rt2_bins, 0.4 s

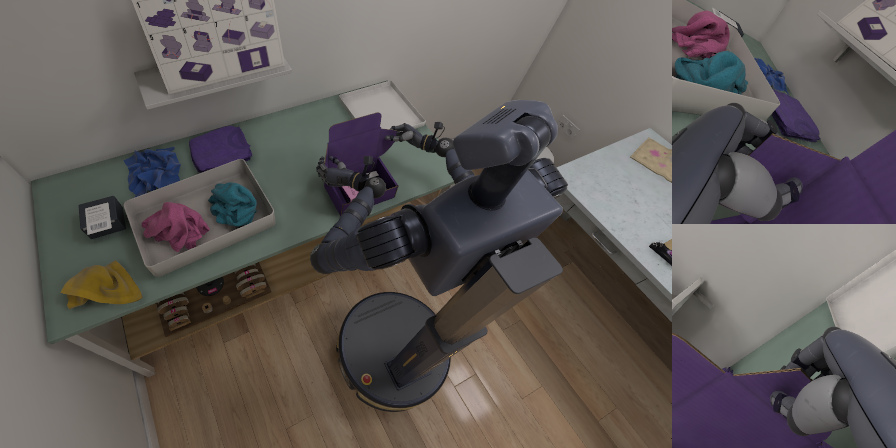R 607 -139 985, 26 94 -21, 96 -27 -3, 0, tips 16 44 122, 19 56 124, 4 56 124, -12 57 121, -28 58 110. L 585 124 985, 97 -8 -24, -8 -100 0, 15, tips 15 -32 123, 21 -63 125, 4 -63 125, -12 -64 122, -28 -68 109. Base. Camera -228 527 2001, 46 -27 -85, -41 -91 6

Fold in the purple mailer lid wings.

0 128 128 128 128 128 128 255 128 128 128 128 128 128 128 128 128 128 128 128 128 128 128 125 136 128 125 128 70 191 128 131 128 128 127 128 128 126 128 128 126 128 128 126 128 128 128 128
